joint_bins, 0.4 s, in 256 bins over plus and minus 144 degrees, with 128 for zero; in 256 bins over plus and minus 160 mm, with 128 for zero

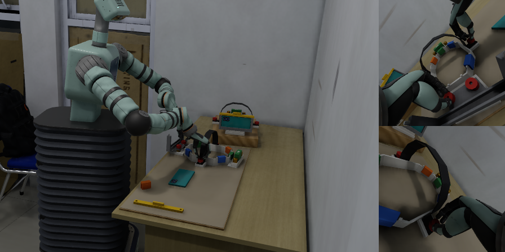R joints 52 49 -61 108 50 -84 96, 513 -157 56, 1 0 -100, 100 2 1, 12, tips 13 28 105, 18 52 105, 3 52 106. L joints 57 33 -70 114 52 -102 111, 437 25 66, 0 0 -100, -99 15 0, 12, tips 13 -27 104, 18 -51 105, 3 -52 105. Torso joints 238. Base. Camera 430 -1715 685, 2 95 -30, 100 0 6

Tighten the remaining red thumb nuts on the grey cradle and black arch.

127 122 130 125 129 115 143 37 128 128 128 128 128 128 128 128 128 129 133 125 127 125 145 110 39 128 128 128 128 128 128 128 128 128 128 128 128 128
